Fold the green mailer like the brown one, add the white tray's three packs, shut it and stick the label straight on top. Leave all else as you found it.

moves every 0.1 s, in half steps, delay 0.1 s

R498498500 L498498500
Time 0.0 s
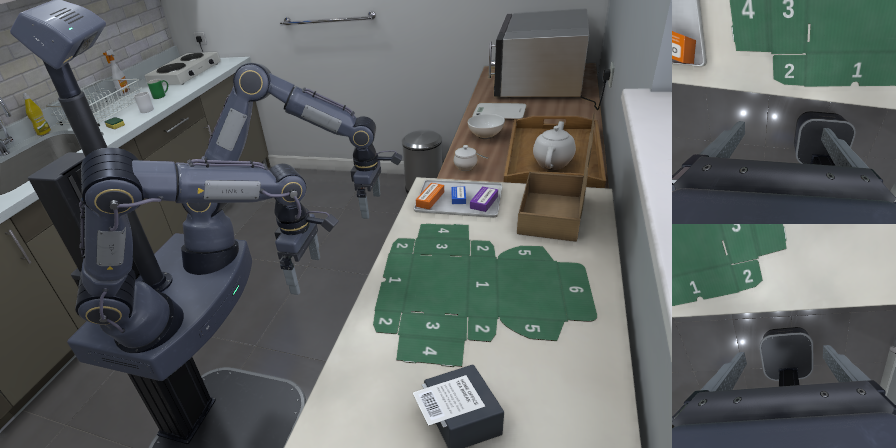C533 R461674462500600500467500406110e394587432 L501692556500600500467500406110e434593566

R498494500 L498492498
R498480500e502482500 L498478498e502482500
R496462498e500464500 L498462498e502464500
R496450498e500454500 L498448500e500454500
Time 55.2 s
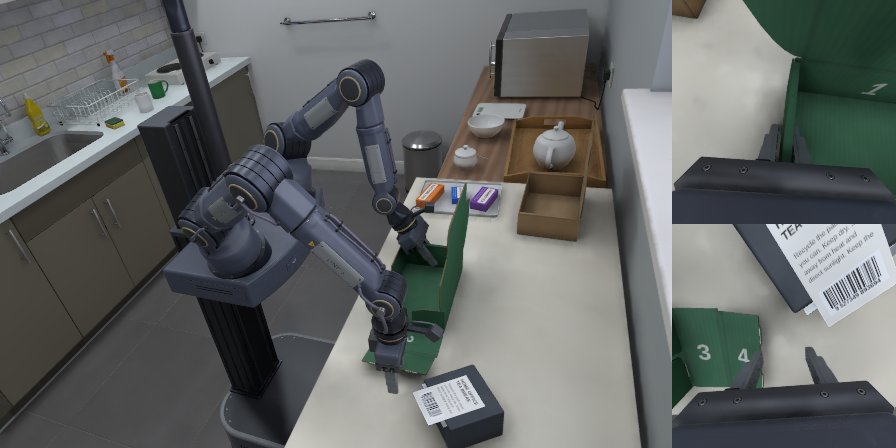C533 R504714418500600500470500405060e456596434 L541722520551584482467500406016e503595540

R500546504
R500544504500500500500
R498526502
R500508502
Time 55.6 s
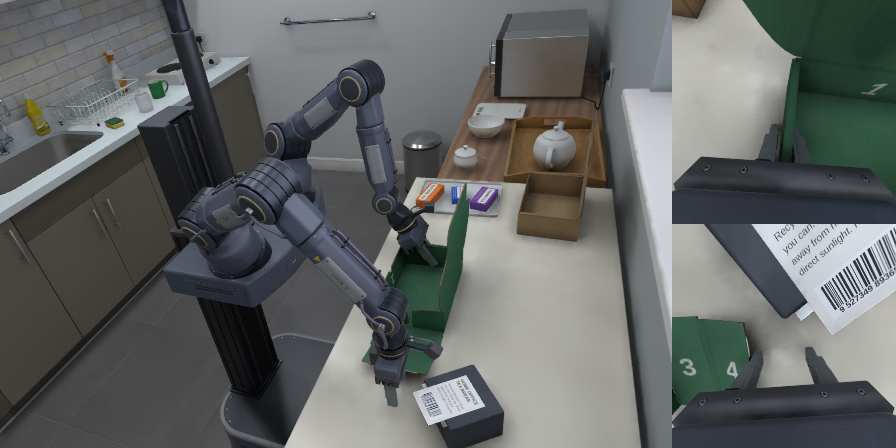C533 R504723417500600500467500406060e460602432 L541722520551584482467500406016e503595540

hold
hold
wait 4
R502498502
hold
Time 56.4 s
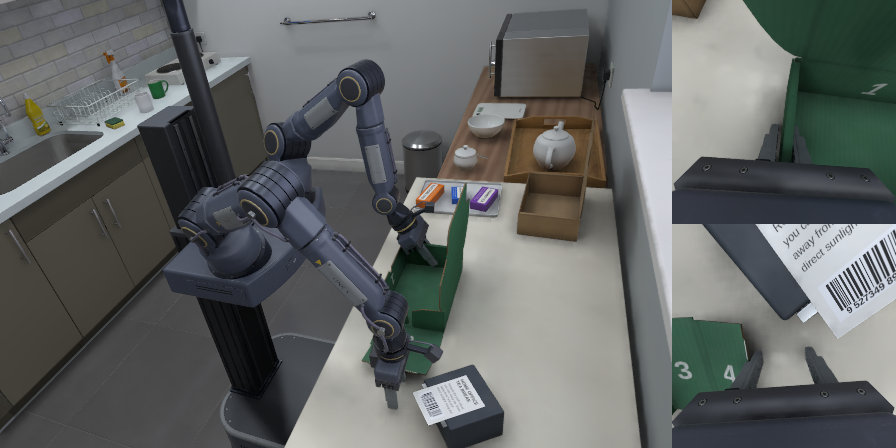C533 R504724417500600500467500406060e460603432 L541722520551584482467500406016e503595540

hold
R498500502
R496500502
R486500504500504500500
R476498504500508500500
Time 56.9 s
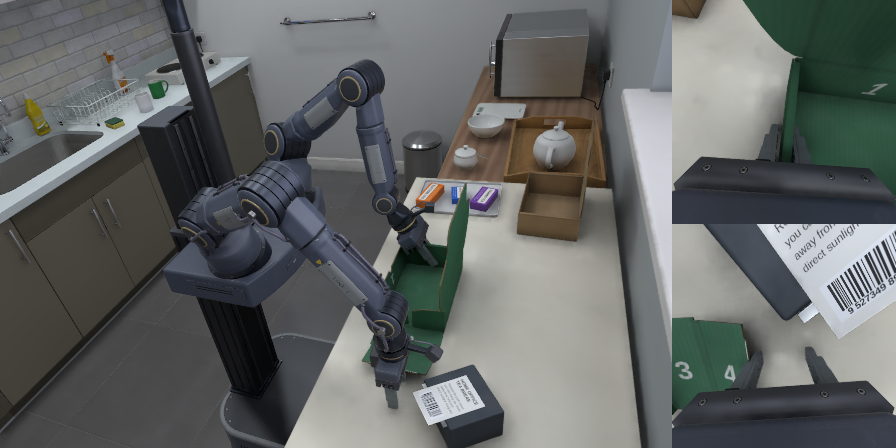C533 R504724418500600500467500406060e460603432 L541722520551584482467500406016e503595540

R480498504
hold
hold
hold
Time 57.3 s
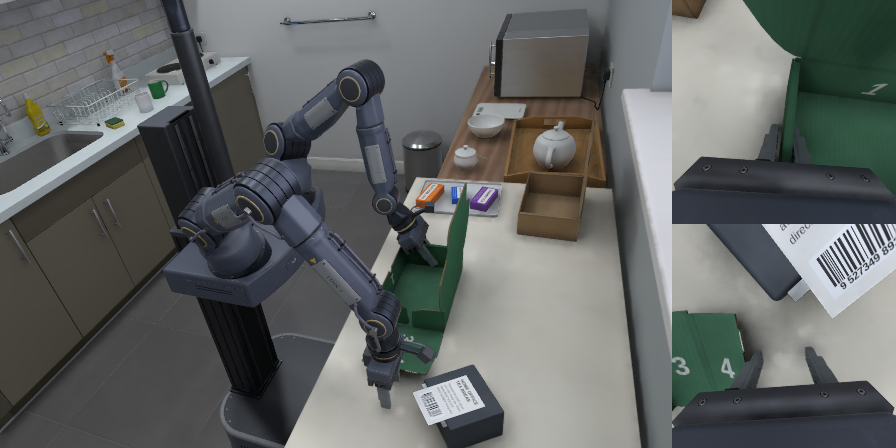C533 R501724418500600500464500407060e459601432 L541722520551584482467500406016e503595540

R502500510
R506498518
R508482520
R506462518
R508448522500502500500
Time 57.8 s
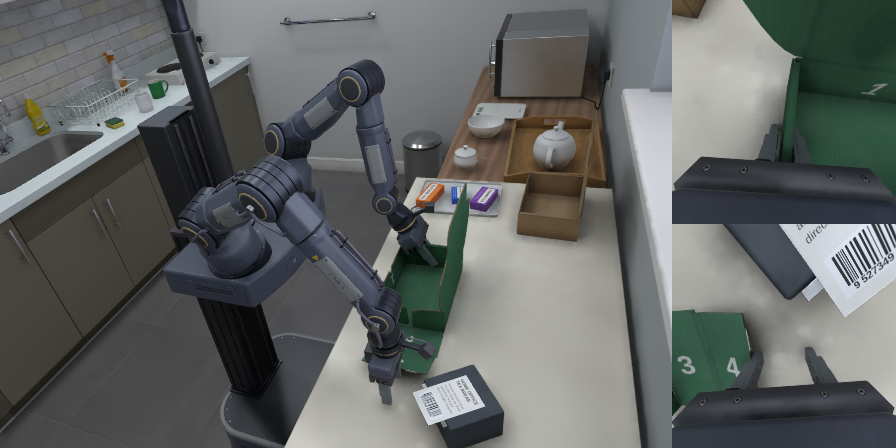C533 R502723420500600500464500407060e459600434 L541722520551584482467500406016e503595540

R510444528
R512442536
R516440544
R520448552506500498500
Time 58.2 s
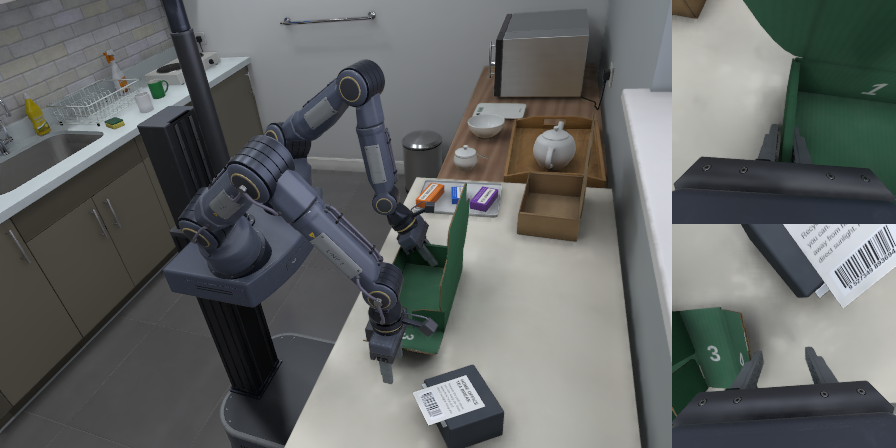C533 R504712426500600500463500407060e457592439 L541722520551584482467500406016e503595540

R524456560514500494500
R524466564524500490500
R526472568530500488500
R524488564532500488500
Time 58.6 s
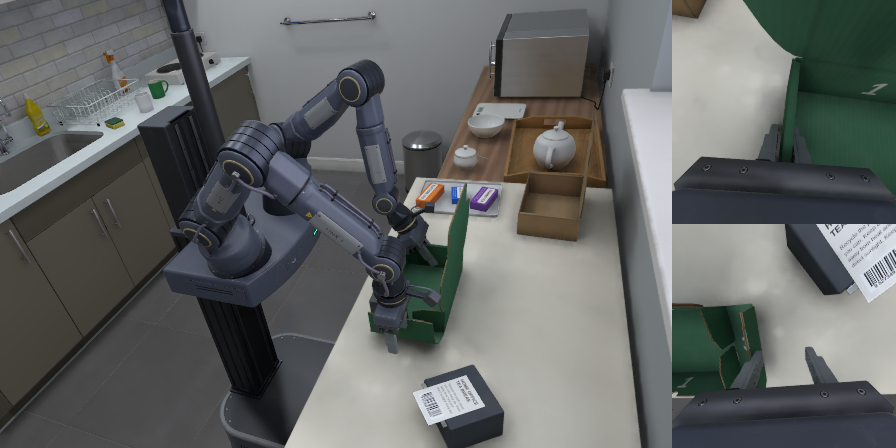C533 R509702438504599510463510408060e453587441 L541722520551584482467500406016e503595540

R522500562532500488500
R520514556532500488500
R518522550530500488500
R516526542524500490500
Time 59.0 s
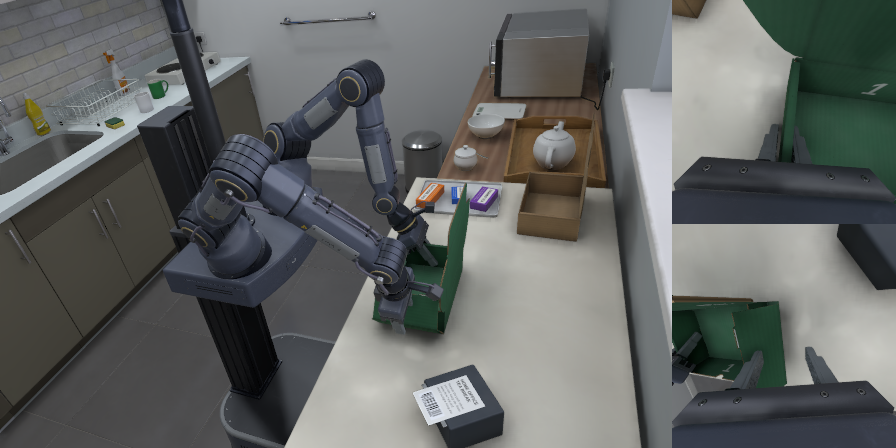C533 R514701450513594532465535413060e451591434 L541722520551584482467500406016e503595540

R512526534518500492500
R508518522510500496500
hold
R500500504500500500500
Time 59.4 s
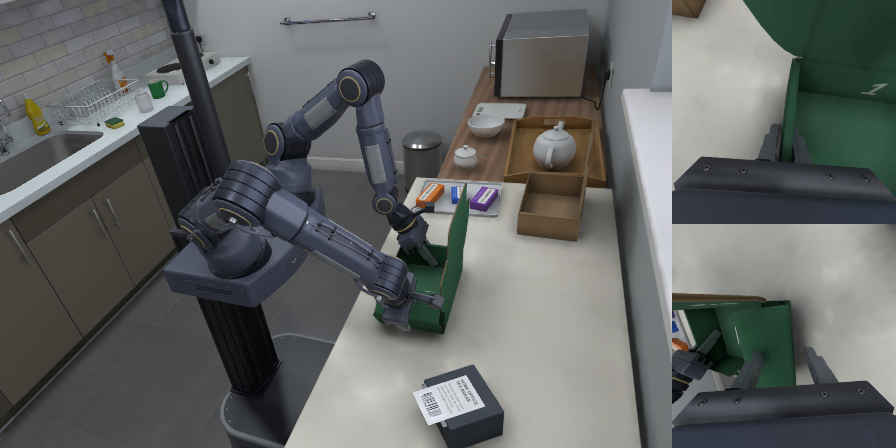C533 R516706457518588545468548419060e451599428 L541722520551584482467500406016e503595540

hold
hold
R502498512494500502474
R506496520488500506500
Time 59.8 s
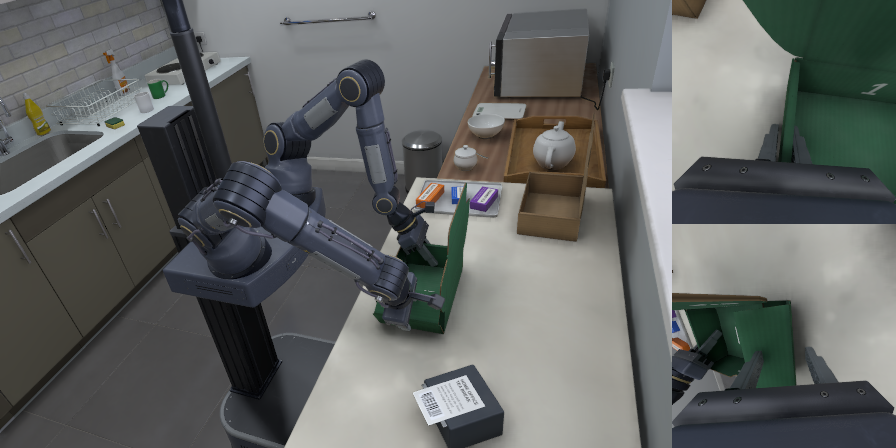C533 R516706457518587545468549419060e451599428 L542722520551584482467500406016e503595540

R508500524480498508500
R506506520472498512500
R506508520468500512500
R506508524468500512500e544478578
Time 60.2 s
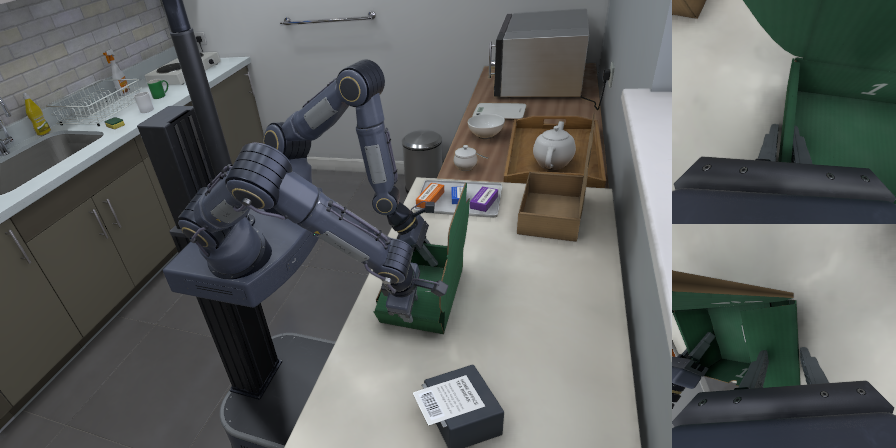C533 R518706461513593533466536413039e457594437 L542722520551584482467500406016e503595540

R506512526468500514500
R506514522470500514500
R506520522470500512500
R504526518476500510500
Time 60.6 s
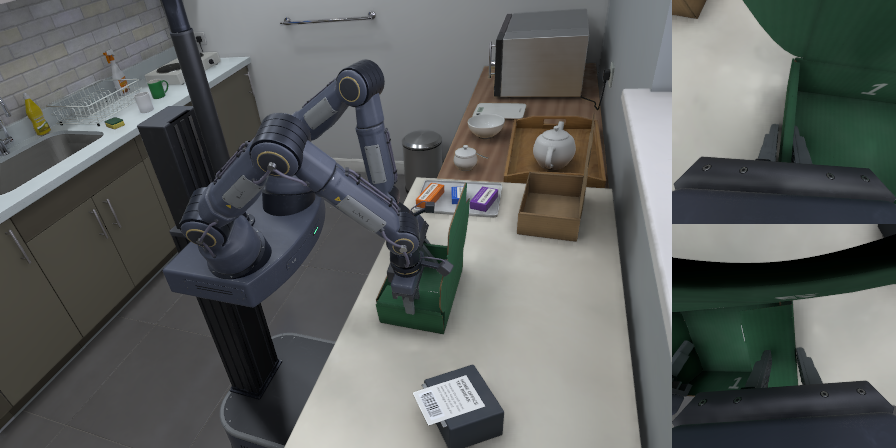C533 R519707465504599511463512408035e466589455 L542722520551584482467500406016e503595540

R502540510486498506500
R498556504
R498560502 L502516500
R498542500502500498500
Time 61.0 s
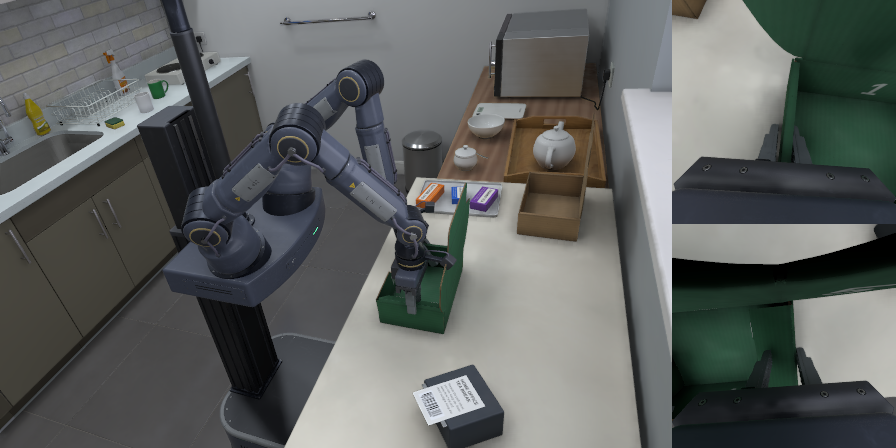C533 R520712467499600498463498407034e473592465 L541722520551584482467500406016e503595540

R494530490498500490500
R490520482496500484500
R492508486496500488500
R494504492498500494500
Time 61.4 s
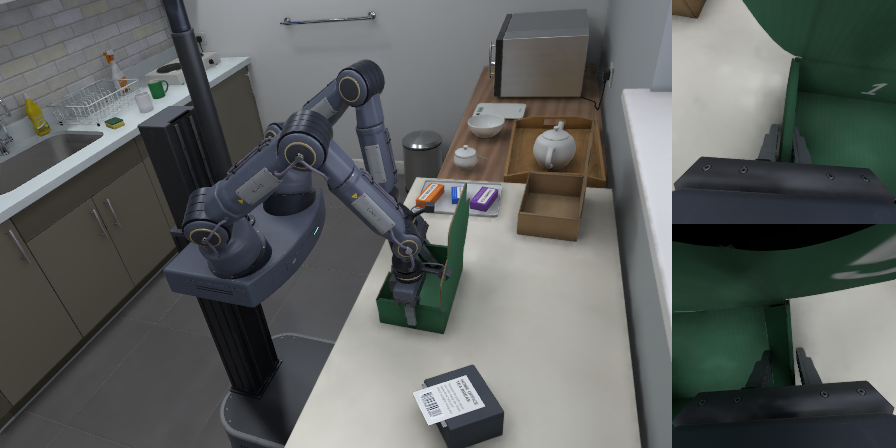C533 R520719465506600498463500407035e474594465 L542722520551584482467500406016e503595540

hold
hold
hold
R498502496494500492473
